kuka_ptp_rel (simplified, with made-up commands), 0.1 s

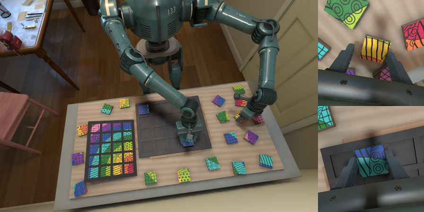R joints 94 -14 -122 40 -83 58 58, 636 71 65, 42 0 -91, 1 -100 1, 53. L joints 90 51 -102 71 -87 79 -122, 547 377 55, 1 1 -100, -61 79 0, 63. Torso joints 462. Base. Camera 776 -58 820, -41 1 -91, 12 99 -4

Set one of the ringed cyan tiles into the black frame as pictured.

R: PTP_REL {A1 -0.59, A2 -0.11, A3 0.82, A4 -0.73, A5 -0.90, A6 0.23, A7 0.27}
R: GRIP(48.3)
L: PTP_REL {A1 -0.16, A2 -0.31, A3 -0.03, A4 -0.99, A5 0.13, A6 0.03, A7 -1.44}
